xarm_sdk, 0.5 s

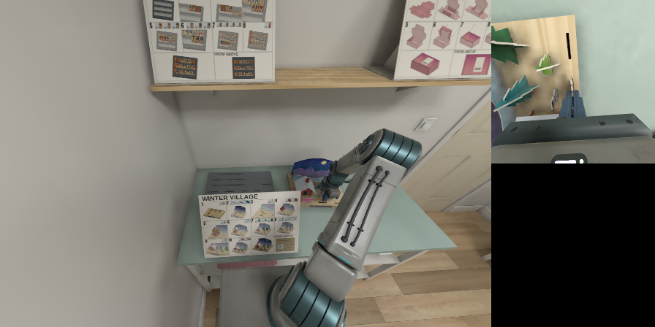R 503 -306 66, -1 -1 -100, -100 9 1, 2. Base. Head -3 43. Camera 6 146 810, 73 -4 -68, -5 -100 0
arm.set_servo_cartesian([502.9, -305.8, 66.2, 179.4, -0.5, -95.1])
arm.set_gripper_position(13)
base.move(0.0, 0.0, 0.0)
head.move(-2.8, 43.0)

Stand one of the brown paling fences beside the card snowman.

arm.set_servo_cartesian([502.9, -307.1, 52.2, 179.4, -0.5, -95.1])
arm.set_gripper_position(0)
